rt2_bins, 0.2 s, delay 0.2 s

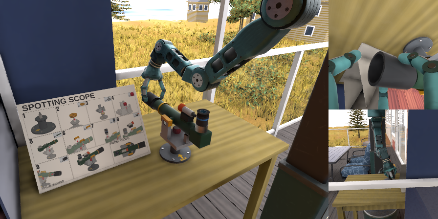R 558 123 168, -32 28 -91, -95 -11 30, 73, tips 0 -54 153, 35 20 153, -34 20 153. Base. Camera -249 572 589, 74 -49 -46, -53 -84 4

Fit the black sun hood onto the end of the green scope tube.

0 123 128 128 128 127 127 155 128 128 128 128 128 128 128 128 128 128 128 128
